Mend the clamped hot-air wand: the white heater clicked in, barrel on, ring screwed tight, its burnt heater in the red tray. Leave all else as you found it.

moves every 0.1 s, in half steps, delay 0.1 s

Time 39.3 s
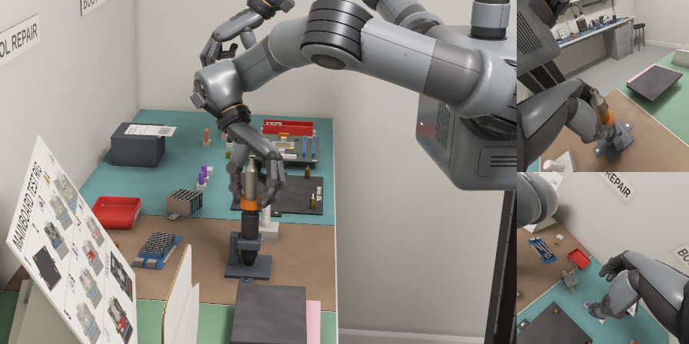C520 R488602687500600500401500486057t517510624i527583625m506584624r487540567e573566755 L500638608491593463403500524029t516477623i526431624m506432624r487459558e530558572

L496496499502398501500
L496496499500398500500
L497496497500398500500e513520421
L498496495502400501500e524536391
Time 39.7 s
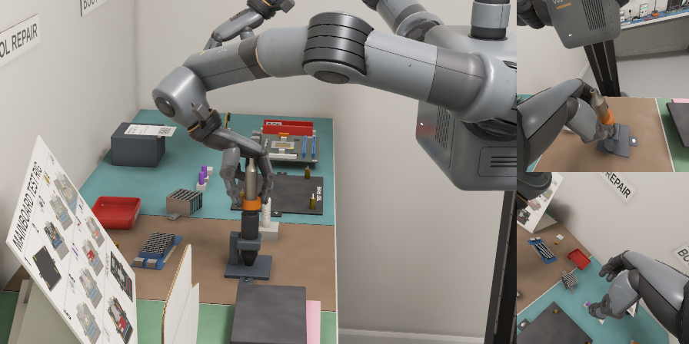C520 R488602687500600500401500486057t517510624i527583625m506584624r487540567e573566755 L500638608519592467414499449029t516477623i526431624m506432624r487458557e530562564

L498496495502398501500e538546378
L498494493502398501500e553528383
L498494493502398501500
L500494494501400503500e573472414
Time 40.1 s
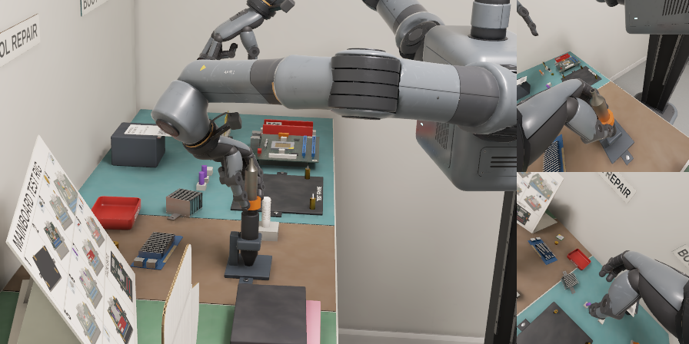C520 R488602687500600500401500486057t517510624i527583625m506584624r487540567e573566755 L500638608537592489474500404029t516476623i526431625m506431624r487458557e537570541

L500492494501414503500
L502496494502432501500
L501500498502462501500
hold
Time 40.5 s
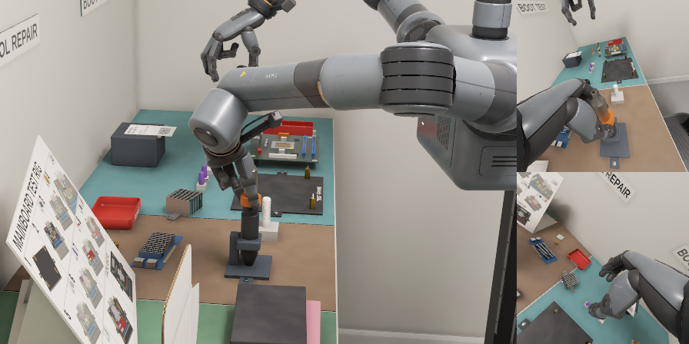C520 R488601687500600500401500486057t517510624i527583625m506584624r487540567e573566755 L500637607536592512532500405029t516476623i526431625m506431624r487458557e551564526

hold
hold
L503498499500494500500t503482496i499509498m500508498
L501498498500488500500t501494499i500503499m500503499e510488497
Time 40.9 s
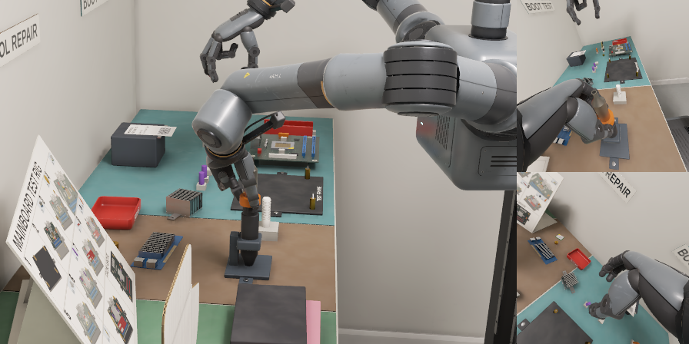C520 R488602687500600500401500486057t517510624i527583625m506584624r487540567e573566755 L500637608536593513534500406029t517476623i526431625m506431624r487458557e553564525

L501500498500486500500t500501500i500499500m500499500
L500498500499486502500i500499500
L502492501494488511500t500501500i500498500m500498500
L504482501490496520500t500502500i500498500m500498500
